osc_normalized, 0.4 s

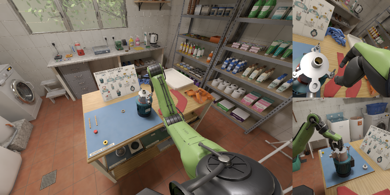R 627 -346 287, -2 -5 -100, 86 -50 1, 15, tips 15 25 124, 15 68 125, 6 43 74, -10 40 66. Base. Head -27 42. Camera 125 -38 727, 66 -34 -67, -45 -89 0

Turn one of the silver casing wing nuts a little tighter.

[0.011, 0.013, -0.030, -0.204, 0.095, 0.351, 0.61, 0.000, -0.013, 0.003, 0.002, 0.021, 0.004, 0.000, 0.000, 0.000, 0.001, 0.002, 0.006, 0.000, 0.000, 0.000, 0.000, 0.000]
